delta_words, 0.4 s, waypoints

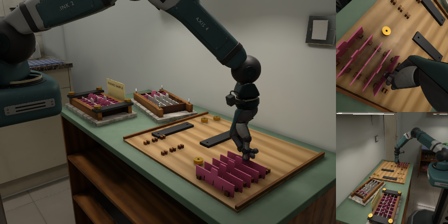R 231 381 721, 39 76 -52, -34 64 69, 0, tips 36 58 116, 20 44 118, 5 40 110. Base. Camera 1254, 0 33 94, 100 1 0

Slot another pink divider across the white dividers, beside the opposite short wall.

R up 15 tipaway 0t494502500i500498500m500500500 B500500500
